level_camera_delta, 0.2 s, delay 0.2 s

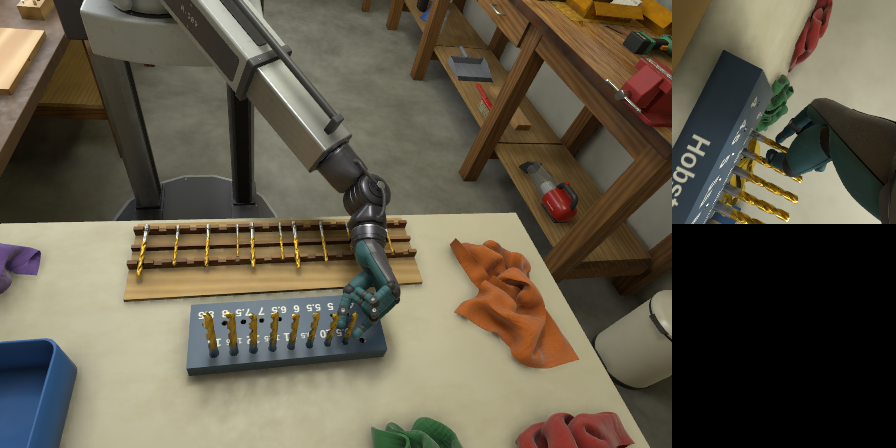R 113 586 292, -56 29 -77, 81 0 -59, 0, tips 23 32 123, 21 61 122, 6 29 74, -9 26 81, -17 28 71. Base. Camera 1468, 11 75 65, 99 -15 0

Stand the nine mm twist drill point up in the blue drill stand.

R503497505t500501500i500500500m500500500r500500500l500500500 B500500500
